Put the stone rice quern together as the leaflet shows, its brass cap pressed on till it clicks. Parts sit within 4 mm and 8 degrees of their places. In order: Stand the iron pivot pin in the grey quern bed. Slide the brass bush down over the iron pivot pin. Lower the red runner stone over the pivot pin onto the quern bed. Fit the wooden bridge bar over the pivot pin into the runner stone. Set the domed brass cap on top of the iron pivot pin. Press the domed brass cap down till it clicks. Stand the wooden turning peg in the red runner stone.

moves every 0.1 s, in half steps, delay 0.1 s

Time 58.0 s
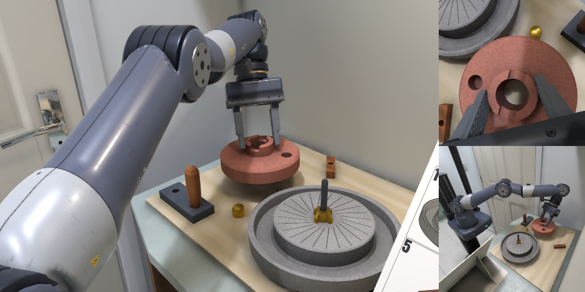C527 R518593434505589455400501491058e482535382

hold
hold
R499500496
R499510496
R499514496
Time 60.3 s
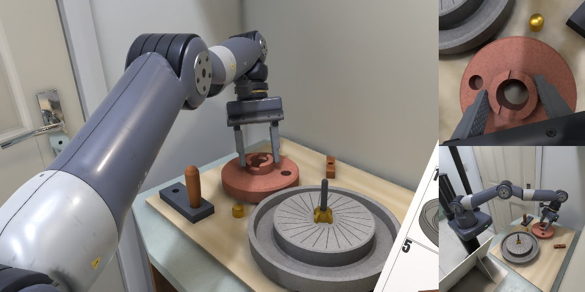C527 R518604434505589455400501491058e482537383

R499500496
R499502499
R497504497500500497500
R497508497500500494500
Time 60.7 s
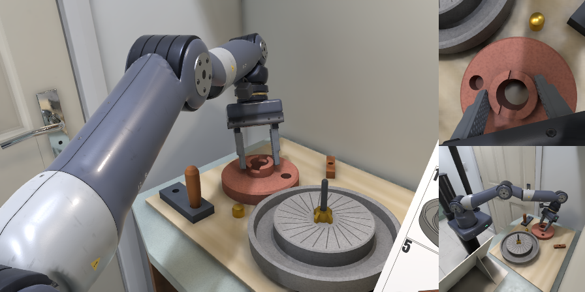C527 R518605434505589455400501491058e482538383

R497510497500500492500
R497512497499500490500
R497514497500500492500
R497514497500498492500
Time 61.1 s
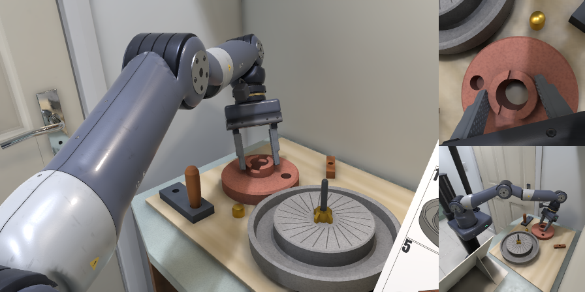C527 R518605434509589455401506491058e481537383

hold
hold
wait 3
R497514497500500503500
R497516497500498508500
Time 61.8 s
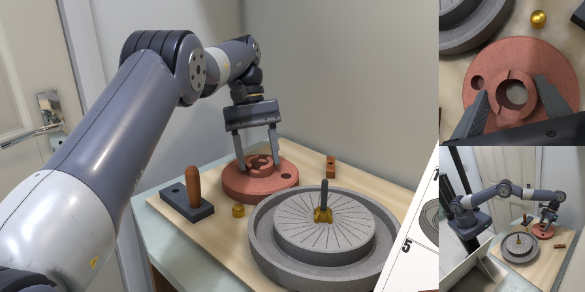C527 R518605434511588455401508491059e481537383

R497518497500498511500
R497518497500498508500
R497520497498496504500
R497522497500494503500
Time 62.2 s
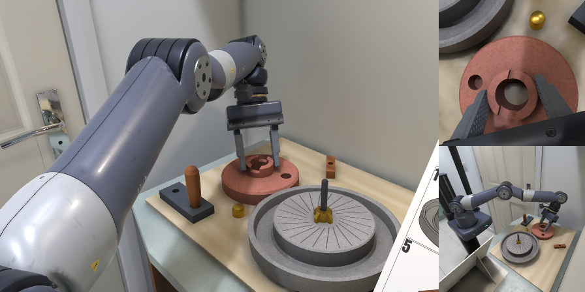C527 R518606434506589454401501490058e482540383

R497522497500494503500
R499520496500496500500
R499522496500494500500
R499522496
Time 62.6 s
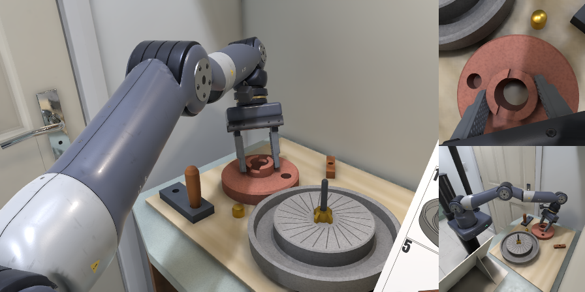C527 R518607434507589454401501487058e482540383

R499522496499496501500
hold
hold
R499518496501498501500
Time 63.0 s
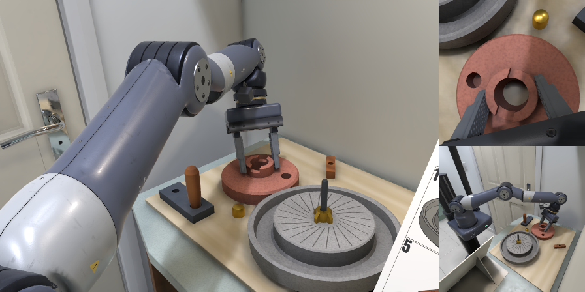C527 R518607434507589454401501486058e482540384

hold
hold
R499512496
R499506496
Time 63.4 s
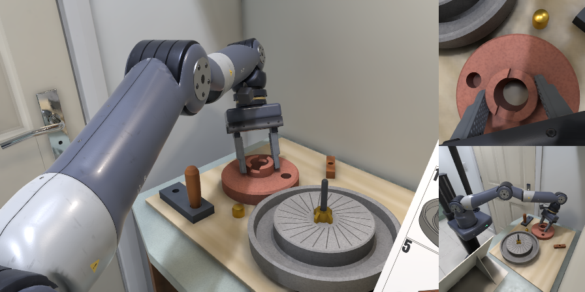C527 R518607434507589454401501486058e482540384

R499500496
R499494496
R499490496
R499488496
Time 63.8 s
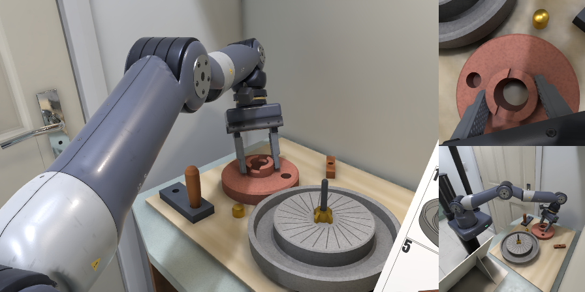C527 R518607434507589455401501485058e482538383

hold
hold
hold
R499488499
R499486499
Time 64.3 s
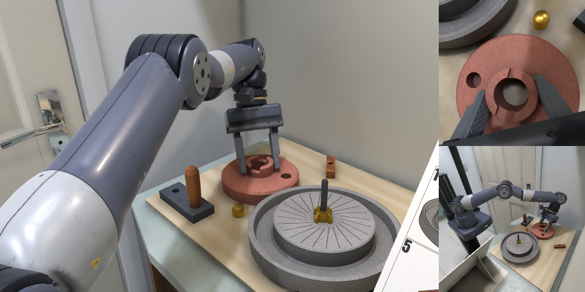C527 R518607434507589455401500485058e482538383

hold
hold
hold
R499488499
R499486499
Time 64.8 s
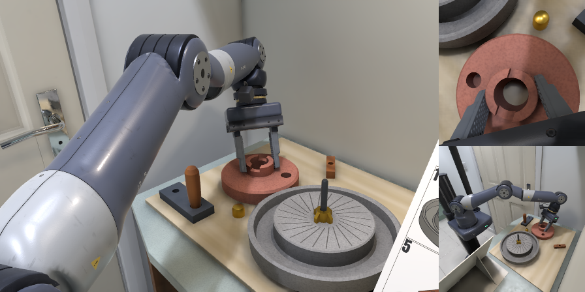C527 R518607434507589455401500485058e482538383

R499484496
R499482496
R497480497500500497500
R497478497500500494500
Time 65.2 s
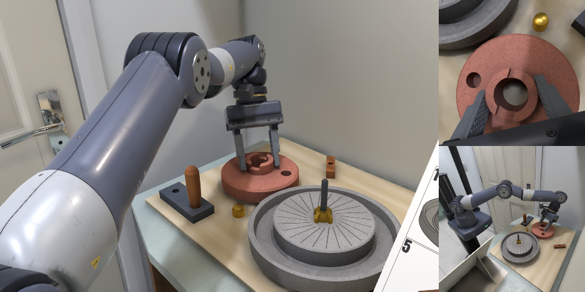C527 R518605434508589455401501485058e482536383

R494476497500502492500
R494476497502504487500
R493474498503506480500
R492470497502510476500
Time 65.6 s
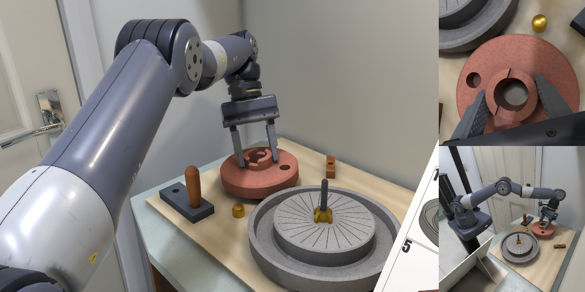C527 R517602434516588456401511488058e479530382

R489468497501514475500
R490468498501514475500
R492472500499514479500
R492474500500514483500
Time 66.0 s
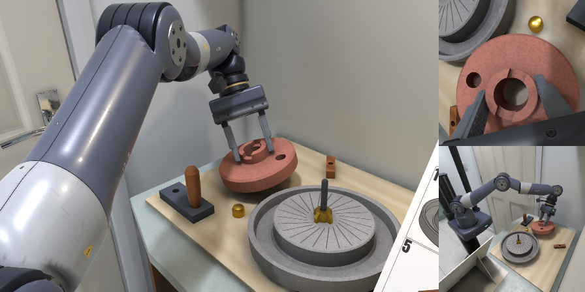C527 R515597434526585454404529499058e474527382

R494480500500510489500
R497482497499504493500
R499488496499502496500
hold
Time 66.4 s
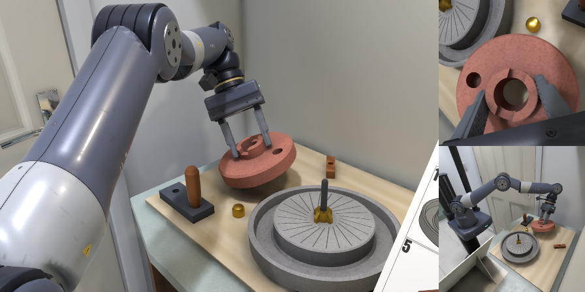C527 R514596434528583453406534503058e473527382

R499490499
hold
R499490499500500497500
hold
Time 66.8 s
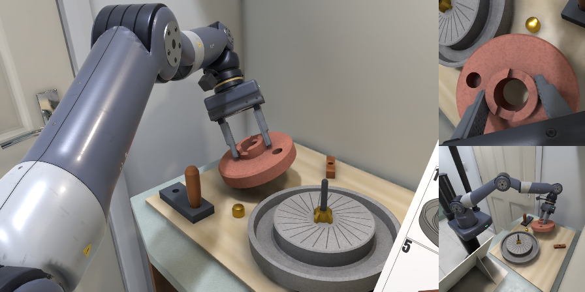C527 R514596434528583453406534504058e473527382

hold
R497486497
R499484496499502499500
R502480493
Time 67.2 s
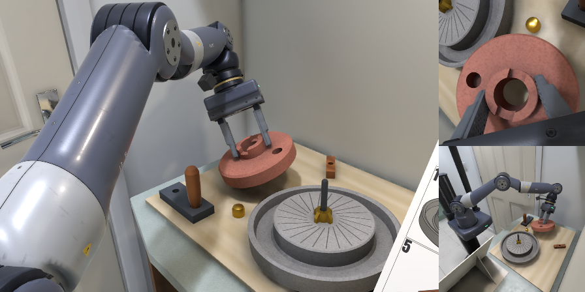C527 R514595434528583453406534504058e473527382

R503478489499504499500
R505472485500506497500
R506468480500506497500
R509462475499506499500
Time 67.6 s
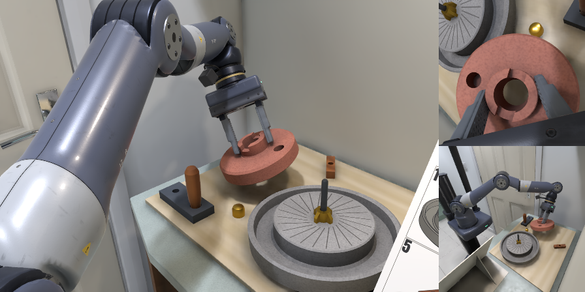C527 R515591431527583452407535508058e474524380

R511458468499508499500
R514452462499508499500
R515448458500508500500
R517444454501510499500
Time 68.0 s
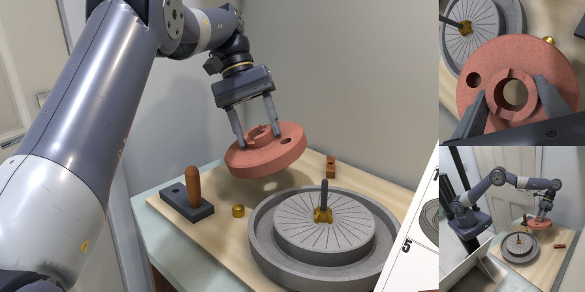C527 R519584423524583450407534513058e476515375

R520442448500510497500
R521444441499510499500
R524452438499508499500
R527462433499508499500
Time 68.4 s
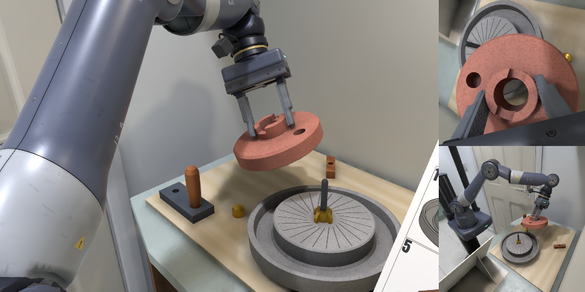C527 R524574411520583449408534520058e478504366

R529474431499510501500
R529482431501510507500
R529486437504508510500
R527486441504506516500
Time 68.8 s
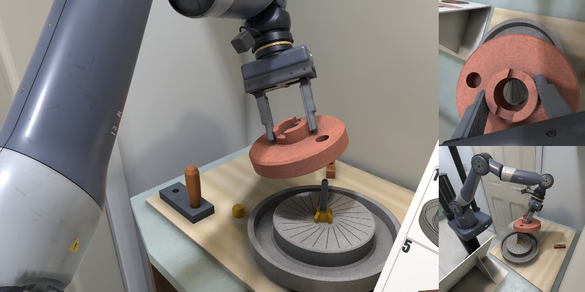C527 R530572397512585449408529527058e482496357

R524488450505506520500
R524488458505506520500
R521488464506504521500
R518488469507504519500
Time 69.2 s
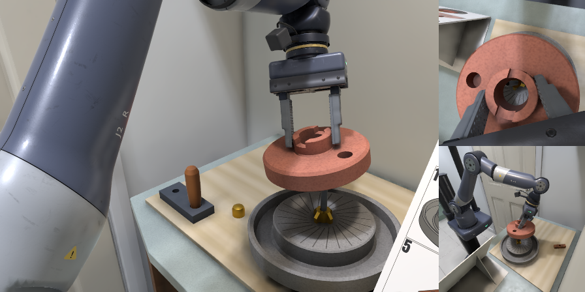C527 R535571387496588453406512531058e488494351

R515488475505502517500
R510490485504500513500
R506492492503500509500
hold
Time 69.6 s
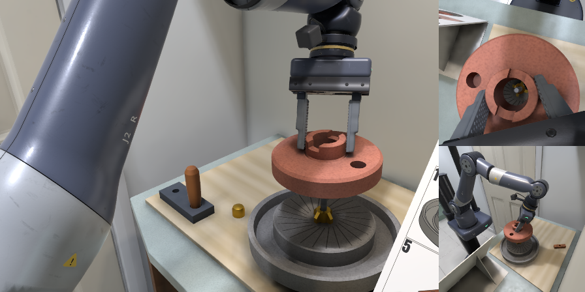C527 R538571383487589456405502532058e491495348

R499490499500500503500
hold
hold
hold
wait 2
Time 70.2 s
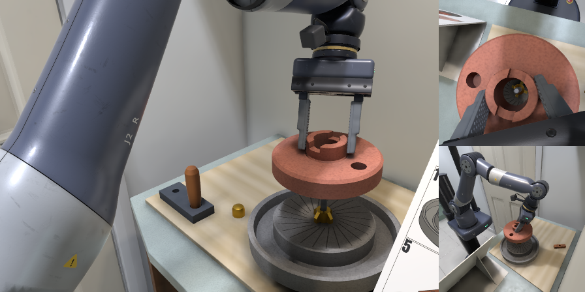C527 R538571383486589457405501532058e492495348

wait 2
R499500499
R499512499
R499524496
R499528496
R500530497
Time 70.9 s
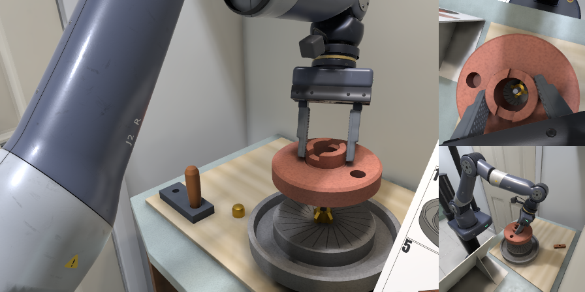C527 R538577383486589457405501532058e493496349

R499528499
R499526499
R499522499
R500518497
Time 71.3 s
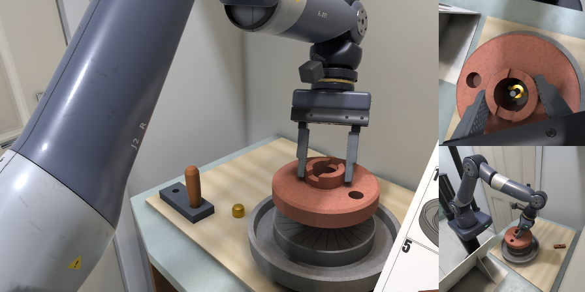C527 R538585383486589457405501532058e494499351

R500516497
R499512499
R499510499
R500506500
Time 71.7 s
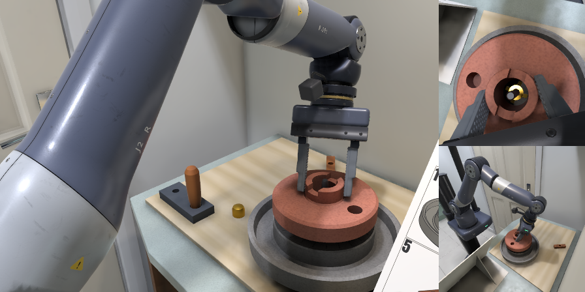C527 R537590383486589457405501532058e495500352

R500504497
R499502499
R499500499
R500498500
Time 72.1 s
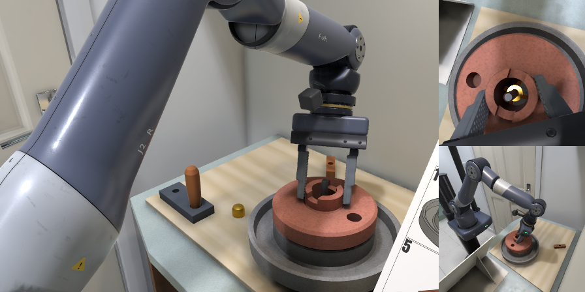C527 R537594383486589457405501532058e496501353

R501498499
hold
hold
R499502496500500500511
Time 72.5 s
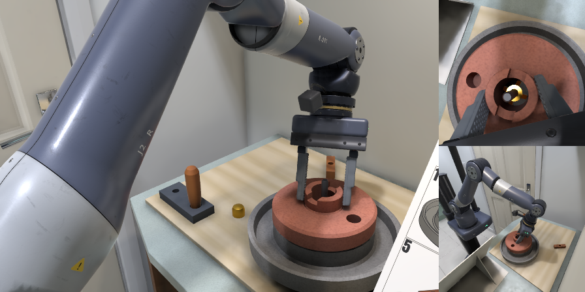C527 R537594383486589456405500532058e496502353

R499498496
R499496496
hold
R499498499
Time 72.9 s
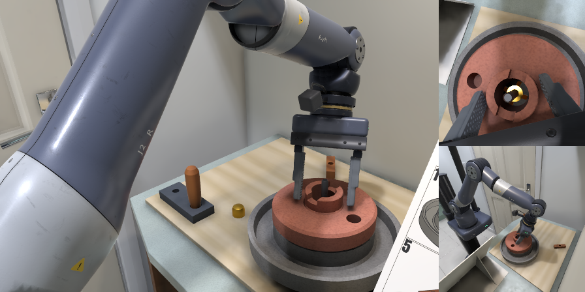C527 R537593383486589456405501532069e496502353

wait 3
R501488504500500500521
R502476517501498501500
R507472545507484502500
R514474573513466502500
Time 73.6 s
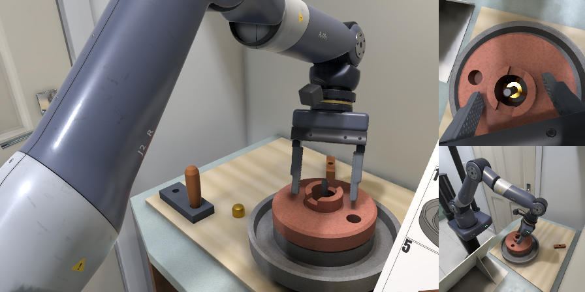C527 R538591385485589457405500532081e496502353

R517484591516444502500
R521496598518428502500
R520506594517420500500
R520508588513416496500
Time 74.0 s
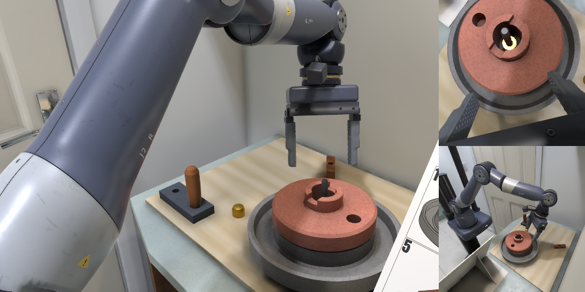C527 R542588406502594465401497486090e493509362

R520512588509414495500
R520516588503414492500
R523522588497416489500
R524528590493418487500
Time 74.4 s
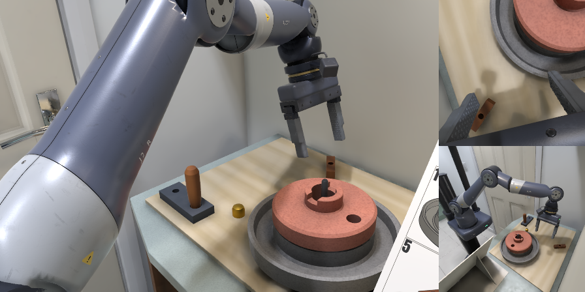C527 R547591426526594477429502429090e489517370

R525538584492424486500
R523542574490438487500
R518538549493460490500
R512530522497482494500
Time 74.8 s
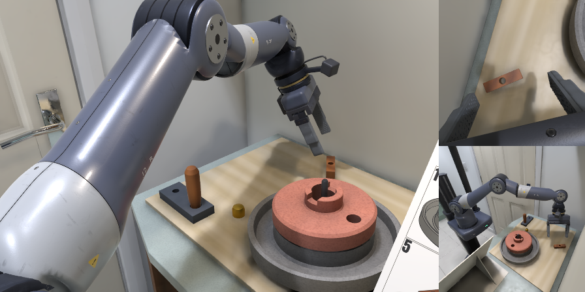C527 R552599444543589487473499404090e488530378

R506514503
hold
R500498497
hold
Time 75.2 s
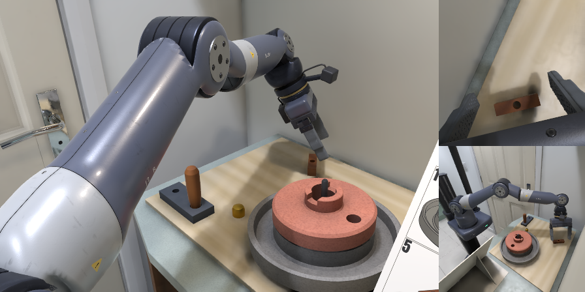C527 R553602445545588489477499403090e488532378

R499498499
R487496501
R473494503
R457492510501500499500
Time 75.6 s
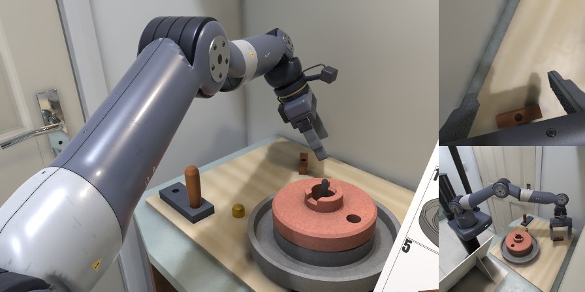C527 R551602446545588489477499403090e487531379

R447492514
R456498512
R477506505
R494516500
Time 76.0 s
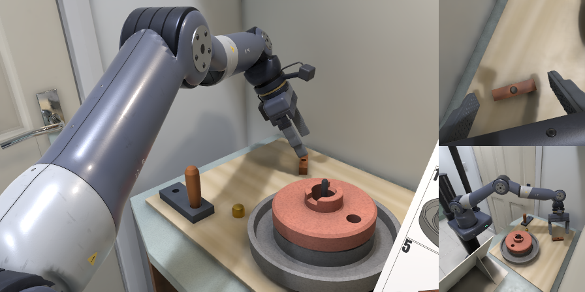C527 R542601449546588489477500403090e482529380

R506526497
R513536493
R516544493
R514540495
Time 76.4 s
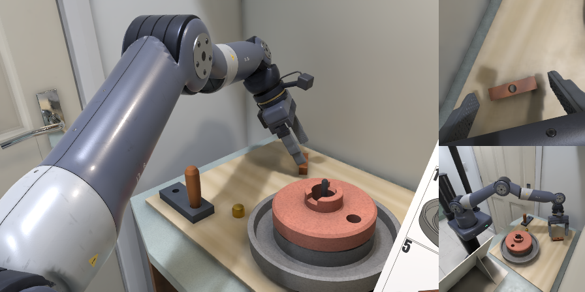C527 R544608449546588489477500403090e484533381

R511530495
R507514496
hold
hold
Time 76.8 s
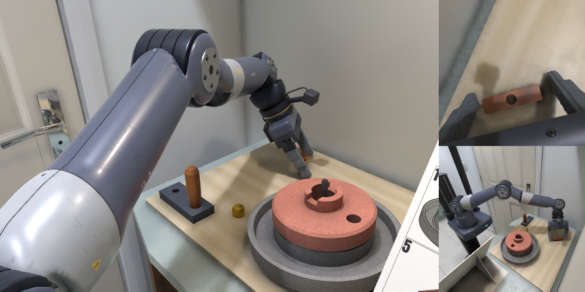C527 R546614448546588489477500403090e485536381

R497498497501498501460
R499498499501498501460
R500496497500500500460
R500498497500500500460
